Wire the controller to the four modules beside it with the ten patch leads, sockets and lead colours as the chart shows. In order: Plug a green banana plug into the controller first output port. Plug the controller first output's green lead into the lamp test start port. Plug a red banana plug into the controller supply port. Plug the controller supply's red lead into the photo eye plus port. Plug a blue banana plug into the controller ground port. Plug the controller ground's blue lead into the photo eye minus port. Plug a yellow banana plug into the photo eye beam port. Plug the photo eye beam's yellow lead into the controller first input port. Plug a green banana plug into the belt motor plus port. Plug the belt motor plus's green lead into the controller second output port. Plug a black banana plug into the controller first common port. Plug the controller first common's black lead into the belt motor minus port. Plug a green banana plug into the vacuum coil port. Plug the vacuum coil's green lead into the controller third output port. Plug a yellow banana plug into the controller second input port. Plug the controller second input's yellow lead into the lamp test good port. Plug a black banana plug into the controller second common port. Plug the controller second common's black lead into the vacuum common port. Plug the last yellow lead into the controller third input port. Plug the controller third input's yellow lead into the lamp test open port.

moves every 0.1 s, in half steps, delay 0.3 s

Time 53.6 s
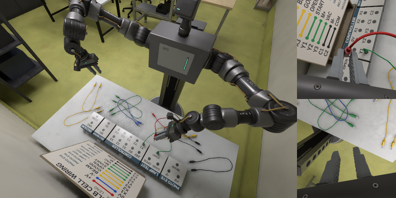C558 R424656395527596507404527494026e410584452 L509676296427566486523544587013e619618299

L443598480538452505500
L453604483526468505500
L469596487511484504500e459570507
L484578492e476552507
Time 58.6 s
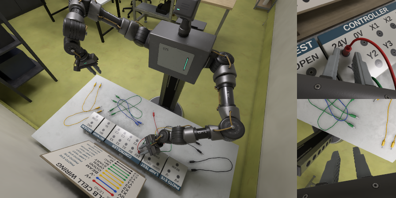C558 R424657394527596507404528494026e410584452 L493716291433571479470499595026e601644299

L519472530461572478500
L515484529459578479500
L513490530460580482500
L514494533461582484500
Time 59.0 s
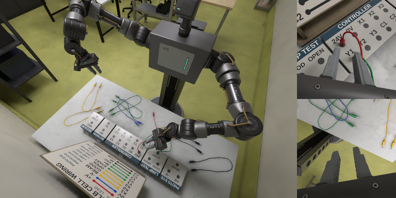C558 R424656395527596507404527494026e410584452 L501703297435574486499517599026e606630298

L513498534462584487500e484464503
L511502534463584491500e482464504
L510502533466584494500
L511506534467586497500
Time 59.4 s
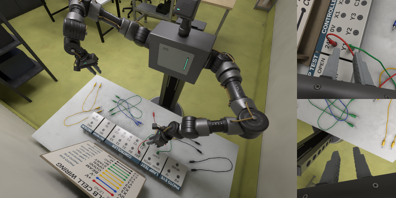C558 R424656395527596507404527494026e410584452 L504701303440580500554540574026e604623298

L511506534470586502500
L511508536471588505500e477480505
L510508537472586507500e475478506
L510510537473586510500e475480506
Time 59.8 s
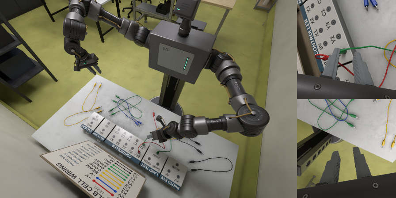C558 R424656395527596507404527494026e410584452 L507702310448584514585550520026e600618299

L508510537476588513500e470486506
L509510535479588516500e470488506
L510512537480588521500
L512514538481586523500e478506503
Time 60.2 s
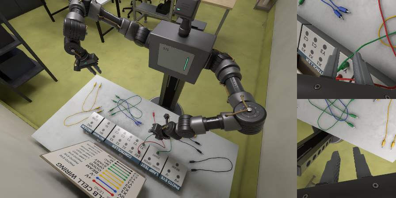C558 R424656395527596507404527494026e410584452 L509704317456585528574552458026e594614300

L511514540484588526500e476510502
L511514540486586527500e476514502
L511514542489584530500e476516502
L511516542491584533500e473514503
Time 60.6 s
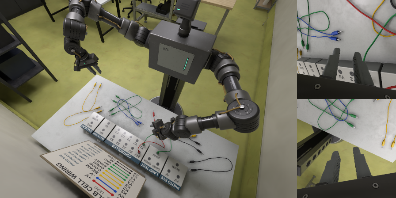C558 R424656395527596507404527494026e410584452 L511707325465584541526551418026e589614301

L511518542494584536500e473520503
L510518544495584538500e471520505
L510520544498582542500e470528506
L510522544500582542500e468526506
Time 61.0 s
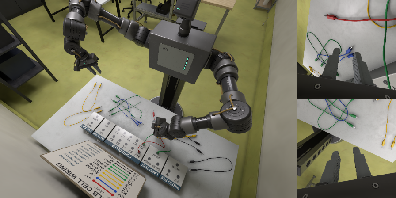C558 R424656395527596507404527494026e410584452 L513710333476581553464543417026e584617302

L510528544504578544500e468534506
L508532543506572544500e464534511
L508538539506560538500e468534508
L505542534505544529500e469532510
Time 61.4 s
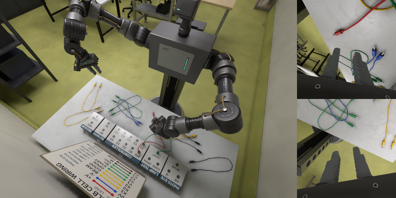C558 R424656395527596507404527494026e410584452 L515714343487576563415524454026e578623303

L503536527504528518500
hold
L501504503
hold
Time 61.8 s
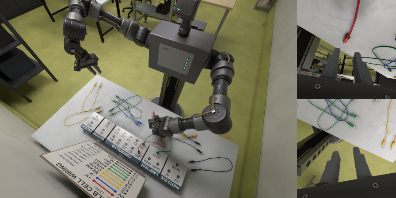C558 R424656395527596507404527494026e410584452 L516722350495571570400502491026e571629305

hold
L497510514500502500500
L496518530
L495528543500504500500
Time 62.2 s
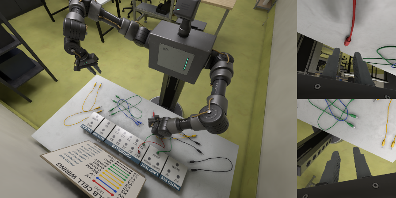C558 R424656395527596507404527494026e410584452 L516723351496571571400500494026e571629305

L496534541499504502500
L496538537500504500500
L499536527
L498526516
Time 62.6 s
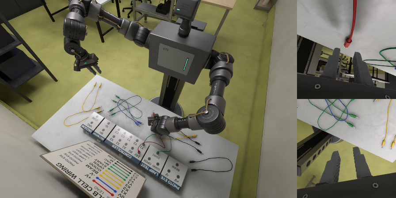C558 R424656395527596507404527494026e410584452 L516728357497571571400500496026e568634307

L499516508
L501508504
hold
L502502501500500500474
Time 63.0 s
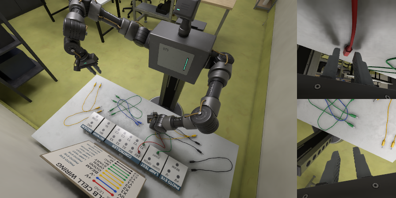C558 R424656395527596507404527494026e410584452 L515734362498571571400500497026e565639308

hold
hold
hold
hold
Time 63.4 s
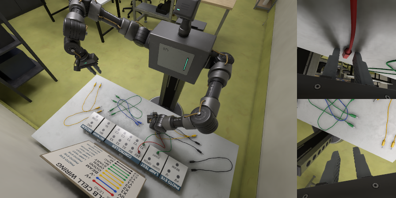C558 R424656395527596507404527494026e410584452 L515735362498571571400500497014e565639308

hold
L513470492498502499500
L532440482496502501500
L556420462487500502500
L579420450480500502500e587408469
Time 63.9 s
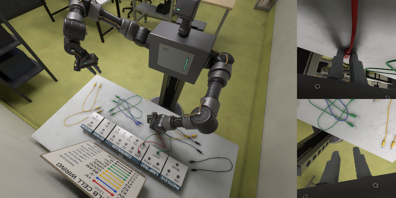C558 R424656395527596507404527494026e410584452 L516733362498571571400500497013e566638308

L594426438476500502500e600410476
L600434432471502503500e610420482
L605444431468502501500e614432489
L608448428464502500500e622446496
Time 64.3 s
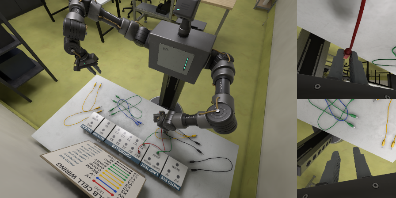C558 R424656395527596507404528494026e410584452 L530717352497579561400498497013e582619302

L609454426461502501500e619448506
L608462423460502501500e617462512
L603466420457502502500e613474517
L598472416453502500500e608488519
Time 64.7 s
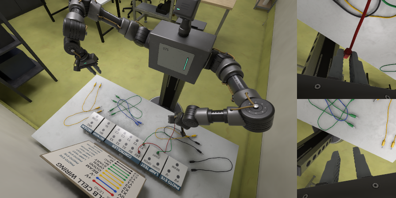C558 R424657395527596507404528494026e410584452 L552707338495592540400495499013e607607301

L583476408449502499500
L569480401446502498500
L540482393445502500500
L511484385445504500500
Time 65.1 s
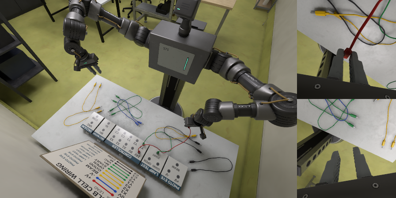C558 R424656395527596507404527494026e410584452 L572701321494599509400494502013e629603304

L481488381446502498500e457492491
L456492378448502498500e431496484
L436496380449502499500e414506480
L425500382451502500500e403516481
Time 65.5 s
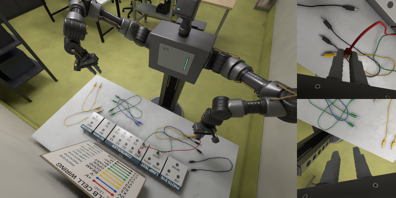C558 R424656395527596507404527494026e410584452 L575697298494596472400495506013e631601305

L417506386454500499500
L416516390458500498500
L421536400466502499500
L433556413477502500500
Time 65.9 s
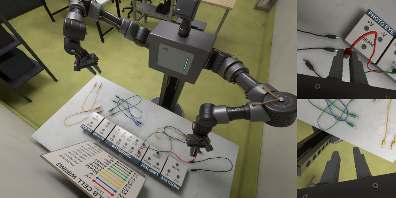C558 R424656395527596507404527494026e410584452 L561697274494582443400498507013e612604302

L457570440e448564490
L479570469e461542497
L491548488497502501500e477522500
hold
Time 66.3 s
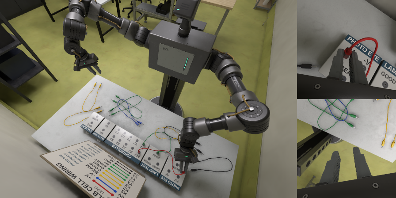C558 R424656395527596507404527494026e410584452 L548707257495571430400500508013e597616299

hold
hold
hold
L500504500
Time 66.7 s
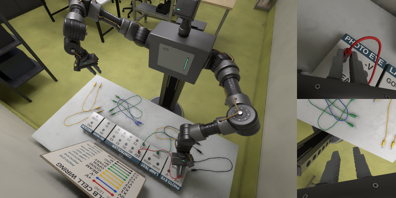C558 R424656395527596507404527494026e410584452 L547713256494570429400500509013e594619299

L502508501
L502510501502500501500e496504499
L502512501e496500501
L502512501e494502500
L502512501e492506499
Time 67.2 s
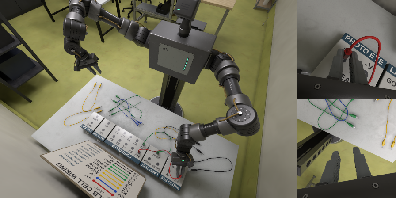C558 R424656395527596507404527494026e410584452 L547714256494571429400500509013e594619299

L500512500e494506500
L500512500
L500510500
L499512502
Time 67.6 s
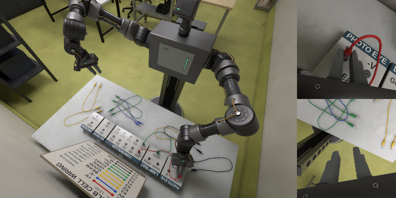C558 R424656395527596507404527494026e410584452 L547717256494571430400500509013e593620299

L499514502
L499516502
L499518502e489506500
L499516502
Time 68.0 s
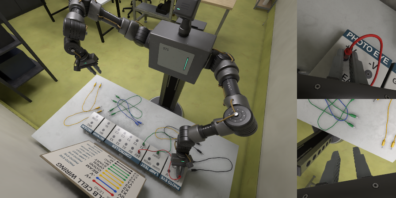C558 R424656395527596507404527494026e410584452 L547719255494570429400500508013e592621299

L499518502
L499522502
L499526502
L499528502
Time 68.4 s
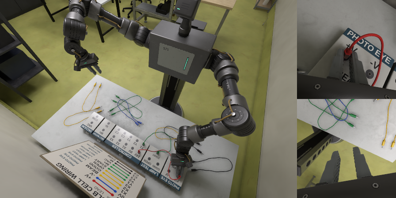C558 R424656395527596507404527494026e410584452 L547720255494570429400500508013e591622300

L501502498502500501500
L500502500
L500502500504500499500
hold
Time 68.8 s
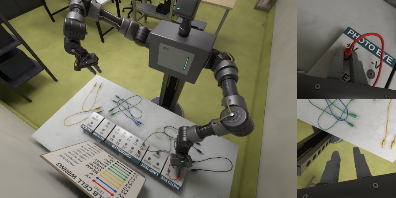C558 R424656395527596507404527494026e410584452 L547721255494569428400500508013e590623300

hold
hold
L499500502502500501500
L499498502
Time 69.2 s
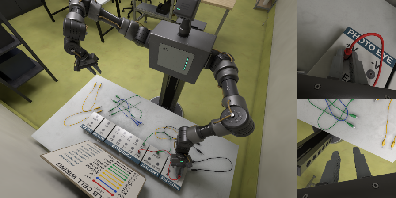C558 R424656395527596507404527494026e410584452 L547721255494570429400500508013e591623300

hold
hold
L499498502502500501513
hold
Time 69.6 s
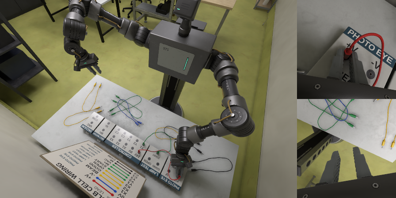C558 R424656395527596507404527494026e410584452 L547721255494571429400500508013e591622300

hold
hold
R505502498498498499500 L501496503
R524510481494484498500 L503472520
R545522463487468495500 L506444538
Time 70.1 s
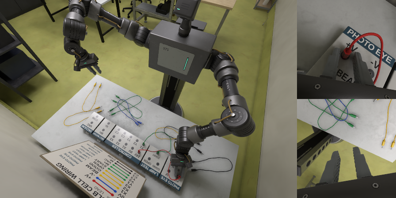C558 R424656395527596507404527494026e410584452 L547721256494571430400499508026e591622300

R559536453479448493500 L507416547504494508500e531450502
R562548452472434490500 L509404546509486516500e547444504
R558556455466424488500e481544470 L513412534520470533500
R553560457462420489500e478554473 L516430521532454547500
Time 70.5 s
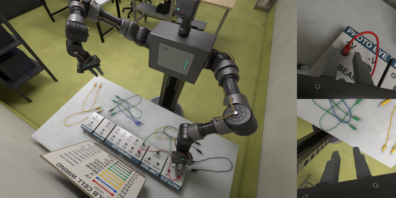C558 R430659390528596505407529478026e409585448 L548714261493571430400499508026e594615300

R547562462459416490500e474562476 L518446510538442554500
R542560464457416491500 L517454506541440553500
R539556467454416492500 L520460503542438549500
R536552470453416494500 L521462501544436543500
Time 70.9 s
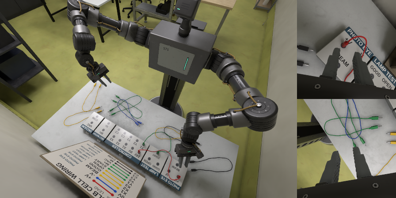C558 R441671381534594500435523428026e405595441 L550697267490580441405474482026e609606301

R535550472450416497500 L521464501544434539500
R533548473449416499500e495528485 L519466500545432535500
R530544475449418501500e497524484 L522468499547432529500
R530540475448420503500 L522468497548430526500e525490509
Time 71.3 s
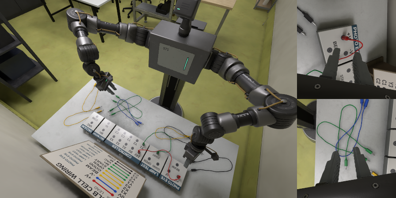C558 R450682374541591493489497401026e403604437 L554689268484590461436460435026e623605303

R533538473446420502500 L525468496548430521500e515492505
R532538475446420504500 L525466496547428517500e509496503
R530536475443422505500 L527464497549430511500e499494502
R530536475442424507500 L529462497550430507500e490484503
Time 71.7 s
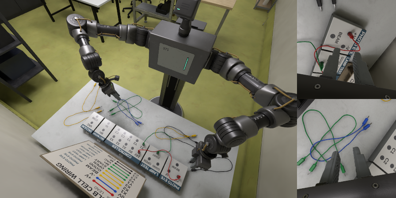C558 R456691369546588486545464418026e402609433 L559682267478596483484479403026e629604304

R531536473441426511500 L530456498551430501500e479472505
R533536473438426512500 L535452497550430496500e466462505
R533538473438426512500 L542444496549434494500e457454508
R533540471438428514500e498554480 L544440494545444493500e449450512
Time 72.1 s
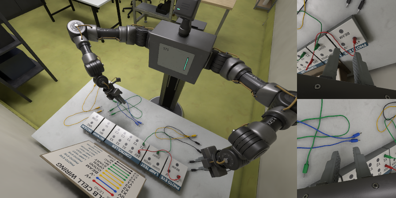C558 R463699363552583479578444473026e402615429 L565675267474596505534514407026e628601305

R536542470437430516500 L542438494532460494500e452448515
R538546471436432518500 L535444496519478494500e464454519
R540552472436436518500 L523466500508490496500
R540556472441442517500 L511488500
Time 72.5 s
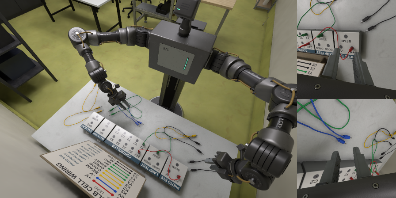C558 R470707357557578473580455539026e402624424 L573663265471592525570538440026e619591307

R534560476455456514500
R528554480471472509500
R516536491485486505500
hold
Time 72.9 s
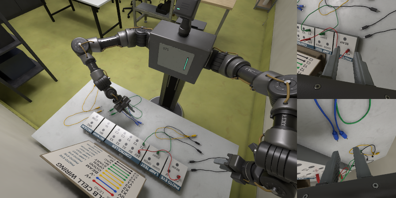C558 R478718351561572467556490582026e405634417 L577657265471592528575540447026e616587309

R500500500498500499500
hold
hold
R511502493 L500500500
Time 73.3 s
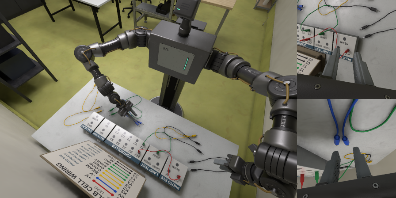C558 R480724349561571466549500587026e406638414 L577657265471592528575540447026e616587309

R526506488
R538510482500498500500
R543516479500496500500
R541524480500496500500
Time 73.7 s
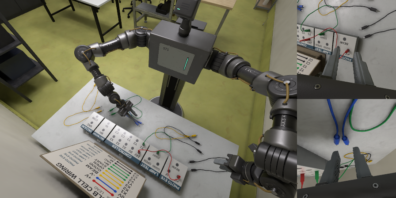C558 R482724349562571465549500587026e407639412 L577657265471592528575540447026e616587309

R536528483500496500500
R523530489
R515526495
R507520498
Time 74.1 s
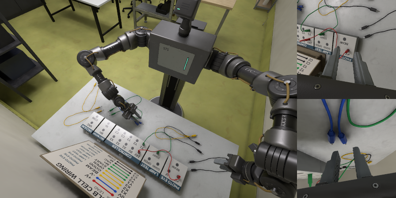C558 R490728344563571467547500588026e412644405 L577657265471592528575540447026e616587309

R503514499
Re505500493
hold
R500500500
